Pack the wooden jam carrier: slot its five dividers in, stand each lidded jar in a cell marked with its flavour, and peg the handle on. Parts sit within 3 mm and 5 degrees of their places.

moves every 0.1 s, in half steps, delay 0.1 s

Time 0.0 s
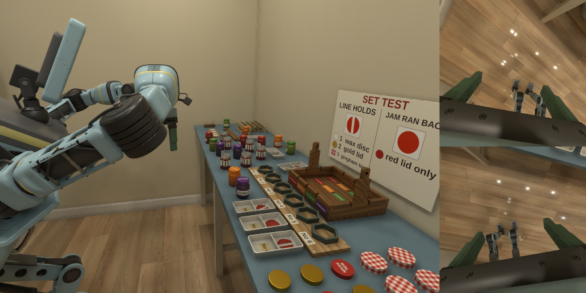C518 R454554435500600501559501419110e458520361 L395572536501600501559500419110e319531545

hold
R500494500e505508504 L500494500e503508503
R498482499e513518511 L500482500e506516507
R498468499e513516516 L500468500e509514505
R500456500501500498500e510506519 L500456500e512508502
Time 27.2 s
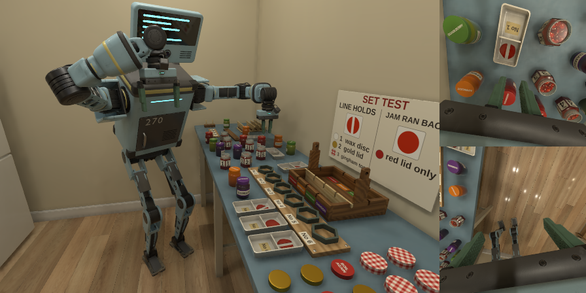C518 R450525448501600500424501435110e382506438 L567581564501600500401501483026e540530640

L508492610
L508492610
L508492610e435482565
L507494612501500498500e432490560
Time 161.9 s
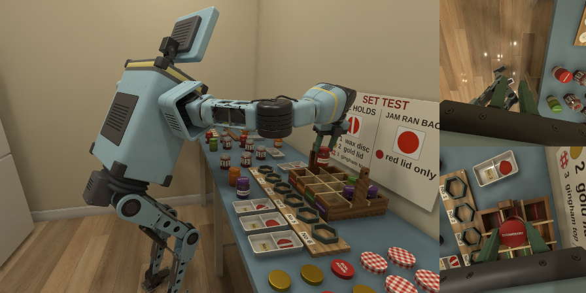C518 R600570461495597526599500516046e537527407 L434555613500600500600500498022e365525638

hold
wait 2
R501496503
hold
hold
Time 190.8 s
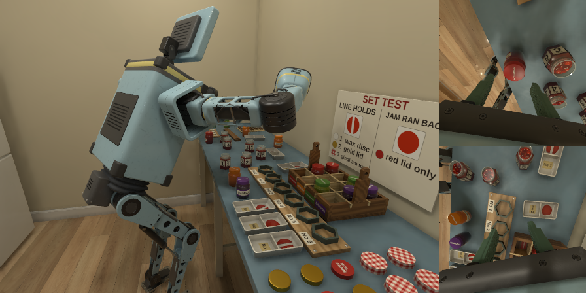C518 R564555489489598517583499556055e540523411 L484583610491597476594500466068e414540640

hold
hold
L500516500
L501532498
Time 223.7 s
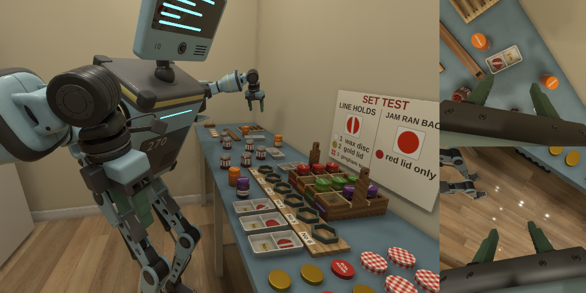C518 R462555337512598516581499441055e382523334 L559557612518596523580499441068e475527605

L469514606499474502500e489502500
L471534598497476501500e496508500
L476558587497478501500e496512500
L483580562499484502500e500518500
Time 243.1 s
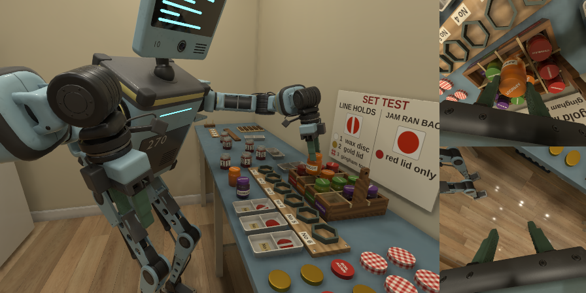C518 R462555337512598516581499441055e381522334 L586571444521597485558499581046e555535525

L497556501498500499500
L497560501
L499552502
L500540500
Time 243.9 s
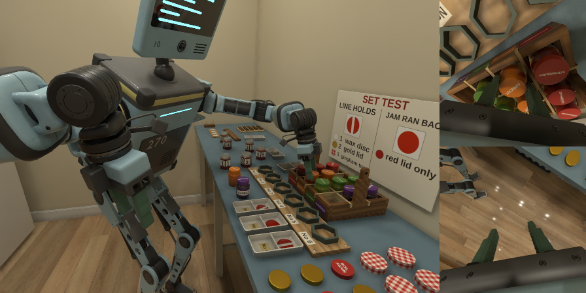C518 R462555337512598516581499441055e381522334 L586590444521596485558500581047e553544527

hold
hold
L500506500499502502510
L500506500499502502509
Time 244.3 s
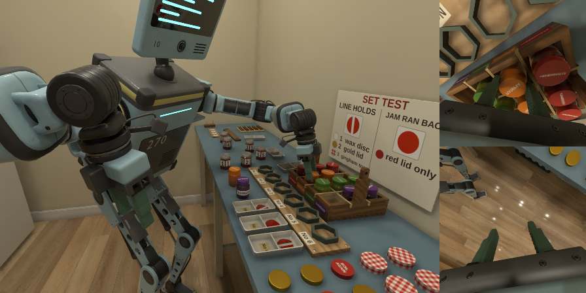C518 R462555337512598516581499441055e381522334 L586590444522596485558500581046e553544527

hold
hold
hold
hold
L500472500
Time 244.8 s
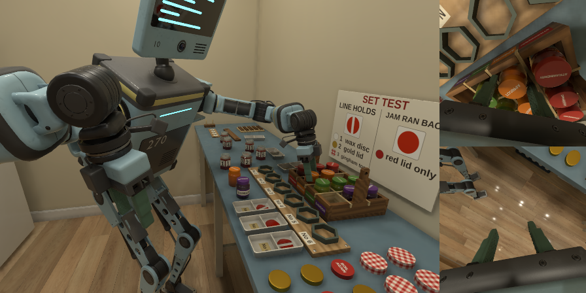C518 R462555337512598516581499441055e381522334 L586591444521597484559500581055e553545527

L497444501500500500513
L477430500500502500500
L451436499502504501500e504466506
L422456496502508501500e502480507
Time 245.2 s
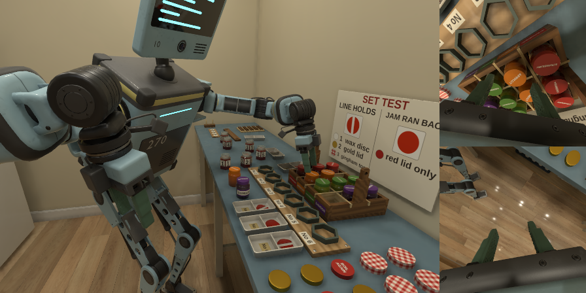C518 R462555337512598516581499441055e381522334 L582579444521596484560500580068e554541527

L399482496500512500500e499496508
L386496495500512500500
L386498497500512500500
L384500495501512503500
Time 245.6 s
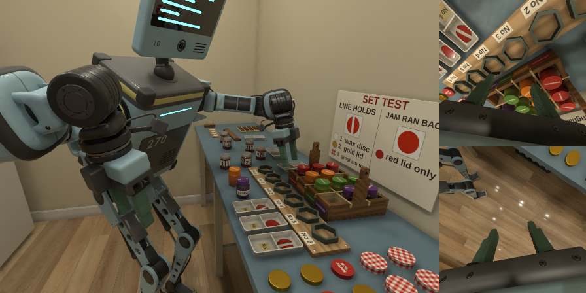C518 R462555337512598516581499441055e381522334 L564575444520596483565500576068e554538529

L384500495501512503500
L384498495500514500500
L388500496500514500500
L400510499501510503500
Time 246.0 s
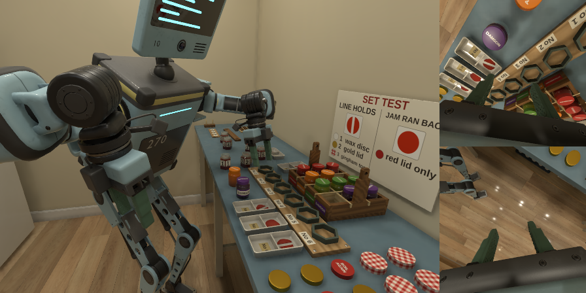C518 R462555337512598516581499441055e381522334 L536575443519596481573499568068e554540525

L418522497501508503500
L449536498500506500500
L478544500
L494530500
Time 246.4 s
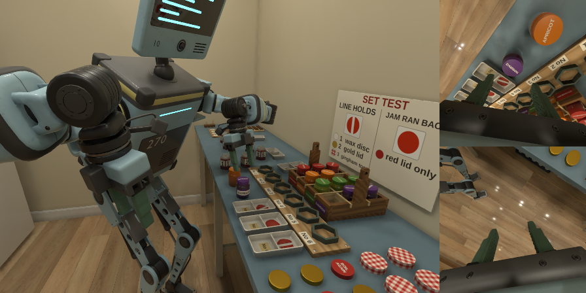C518 R462555337512598516581499441055e381522334 L521581443517596480576499564068e553544517

L500510500
hold
hold
L501516498
L500532496
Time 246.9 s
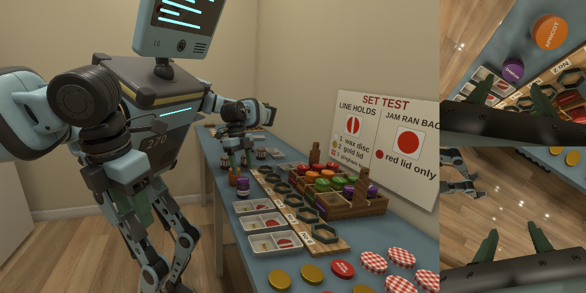C518 R462555337512598516581499441055e381522334 L521583443517596480577500564068e553546518

L499540497
L499542497
L498538499
L500528500499500502500
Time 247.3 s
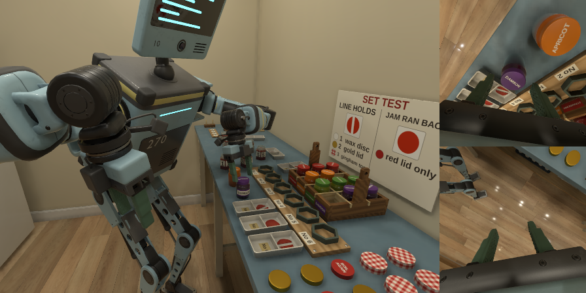C518 R462555337512598516581499441055e381522334 L521591442517597480577500564068e552550518

L500514500
L500506500
hold
hold
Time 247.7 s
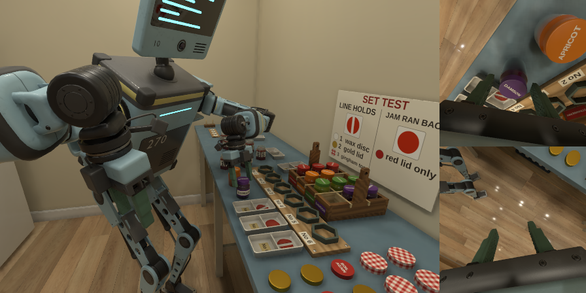C518 R462555337512598516581499441055e381522334 L521595442516597480577500564068e551552519

L500498500500500500460
L500498500500500500460
L500500500500500500460
L500500500500500500460
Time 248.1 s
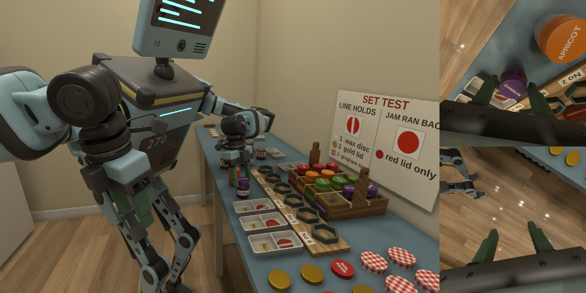C518 R462555337512598516581499441055e381522334 L521595442516597480577500564050e551552519

L500502500500500500490
L500502500500500500490
L500502500500500500490
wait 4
L500478500
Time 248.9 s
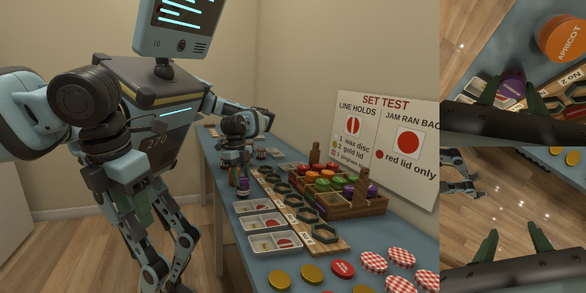C518 R462555337512598516581499441055e381522334 L521595442517597480577500564047e551552519

L503452499
L514428492
L529420485500498500500
L556434476500494500500
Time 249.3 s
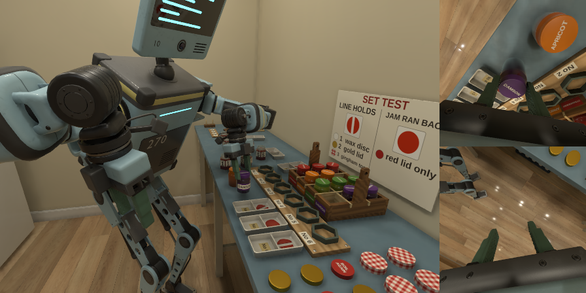C518 R462555337512598516581499441055e381522334 L522586442516597480577500564047e552547518

L579456468500492500500e507466498
L591470462500490500500e505470493
L594476461500490500500
L594476461499490497500
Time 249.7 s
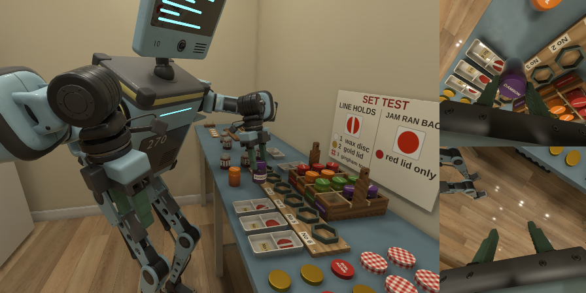C518 R462555337512598516581499441055e381522334 L537575435517597482573500569047e554540516

L594476461499492497500
L596476461499492497500
L597478460498490499500
L597478460498490499500
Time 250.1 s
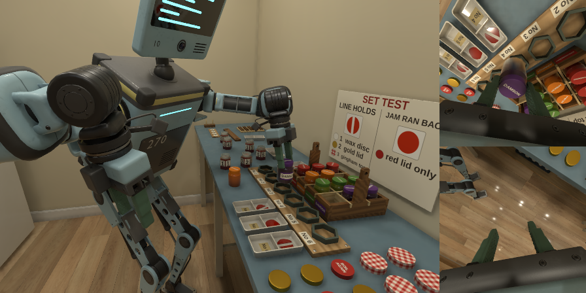C518 R462555337512598516581499441055e381522334 L555571427518597483569500573047e554536511

L594478461501490498500
L594476461501490498500
L591478462499490497500
L579494468499492497500
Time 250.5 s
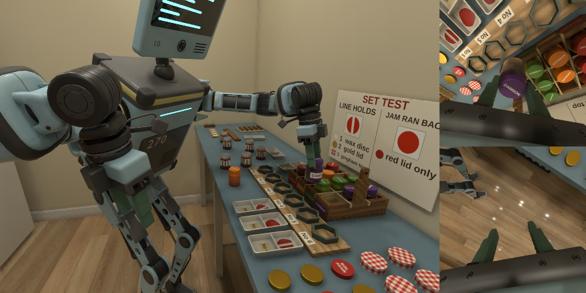C518 R462555337512598516581499441055e381522334 L578565418519597484562500578047e552531500

L561514474499494497500
L535530486
L513536494
L503526499
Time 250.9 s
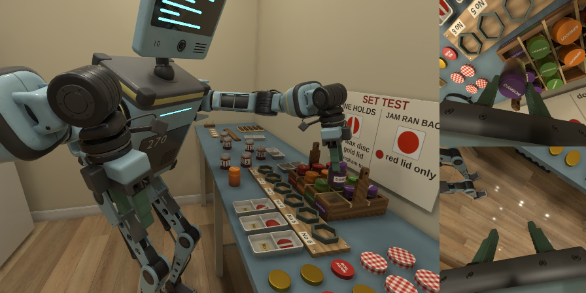C518 R462555337512598516581499441055e381522334 L591567412521597485559500581047e549529491

hold
hold
L498498499
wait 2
L499520502
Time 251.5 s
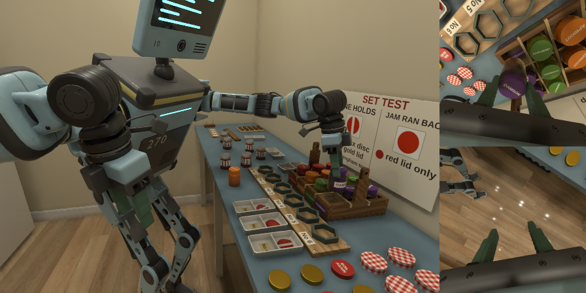C518 R462555337512598516581499441055e381522334 L591571412521597485559500581047e549531491

L499542504e503516508
L499558504
L499560502
L499554502
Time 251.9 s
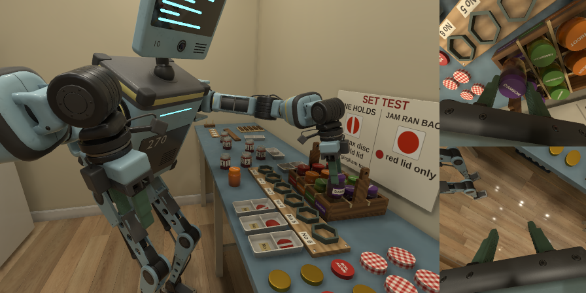C518 R462555337512598516581499441055e381522334 L591578412521597485559500581047e549535492

L499542502
L499532502
L498528499
L498514499
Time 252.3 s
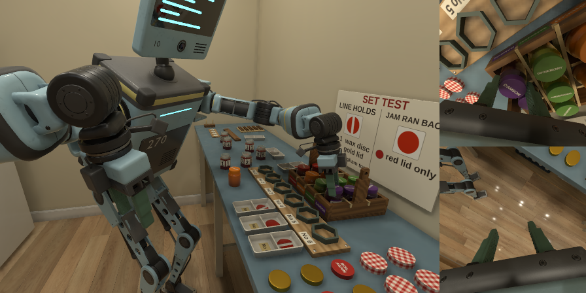C518 R462555337512598516581499441055e381522334 L591589413521597485559500581047e549540493

L500504500
hold
L500502500
L500504500502500501510
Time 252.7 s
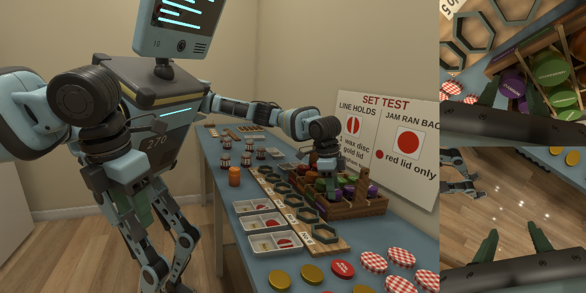C518 R462555337512598516581499441055e381522334 L591590413521596484559500581047e549541492

L500504500502500501508
L500502500
hold
hold
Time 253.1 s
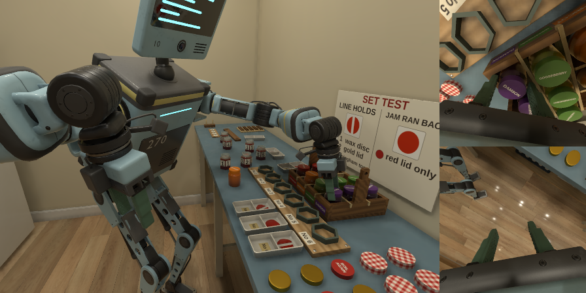C518 R462555337512598516581499441055e381522334 L591591413521597485559499581055e548541492

hold
L500472500
L497446503499498502513
L482430514502496505500
L461436530507492509500
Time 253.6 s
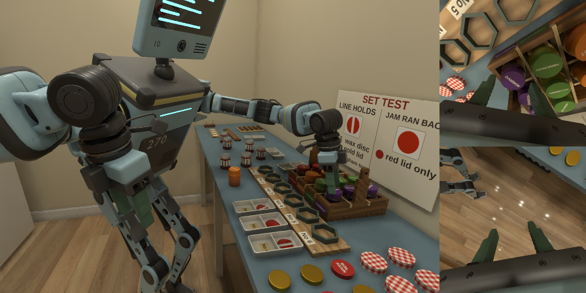C518 R462555337512598516581499441055e381522334 L590583413520597486558500581068e549538492

L433456547511486517500e514480537
L412482563515482523500
L403496570516480525500
L398500571513480526500e512506554
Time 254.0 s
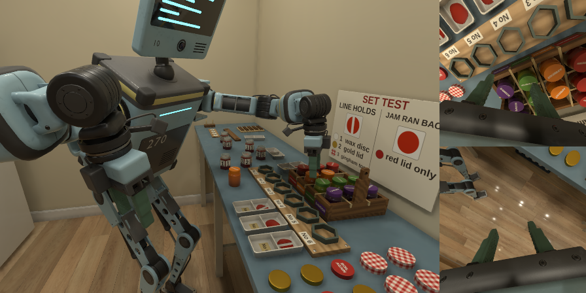C518 R462555337512598516581499441055e381522334 L575575424509599495549500587068e552535500

L398500571513480528500e513484556
L398498571513480528500e510480557
L397498568512480530500e507494556
L397498568510480530500e504494557
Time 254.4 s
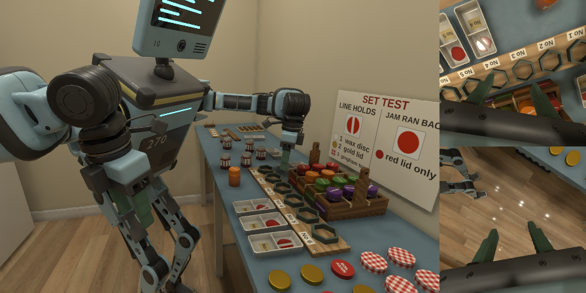C518 R462555337512598516581499441055e381522334 L554575439490599504536500593068e554533512

L397498568510480530500e502496563
L397496568508480531500e498508561
L398498566508480531500e495520564
L401498565508480531500e492520561
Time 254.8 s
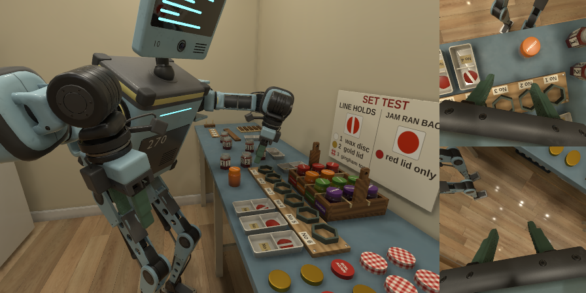C518 R462555337512598516581499441055e381522334 L532574454469595507522500598068e555533525

L410506558505482527500e489522558
L424520548503484525500e488524555
L453536529503490516500
L481542512
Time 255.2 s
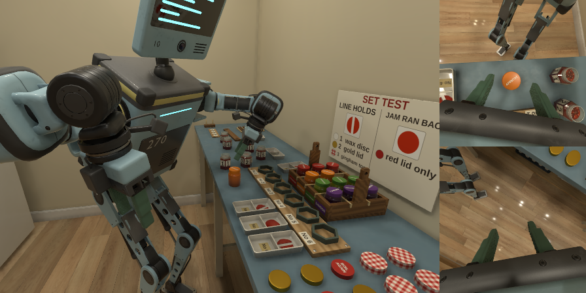C518 R462555337512598516581499441055e381522334 L515577466451587505509500600068e553538538

L495528502
L498512499
hold
L500500500
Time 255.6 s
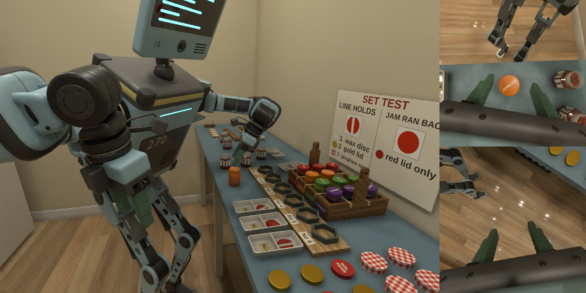C518 R462555337512598516581499441055e381522334 L513582466450587505509500600068e552541540

L500502500
L501514498
L499530497
L496538499
L496540499
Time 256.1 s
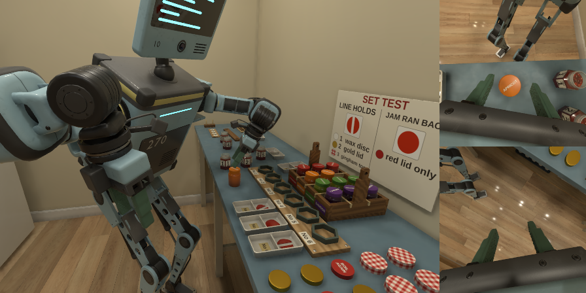C518 R462555337512598516581499441055e381522334 L513585466450587505509499600068e552543540

L499536497
L500528500
L500516500
hold
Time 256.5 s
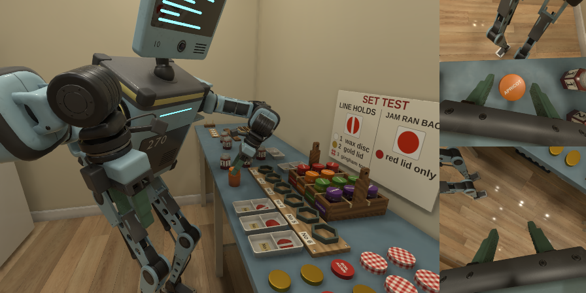C518 R462555337512598516581499441055e381522334 L513592466450587505509499600068e551547540

hold
hold
L500500500499500502460
L500500500499500502460
L500500500500498500460
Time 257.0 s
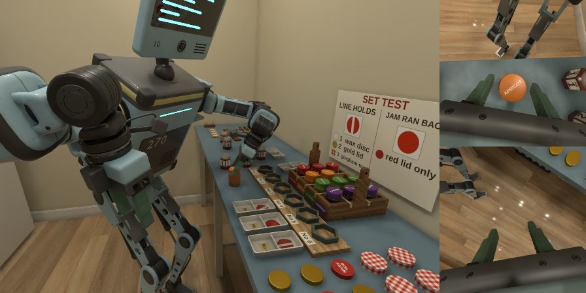C518 R462555337512598516581499441055e381522334 L513594466450586505509500600068e551547540

L500500500500500500460
L500500500500500500490
L500500500500500500490
L500500500500500500490
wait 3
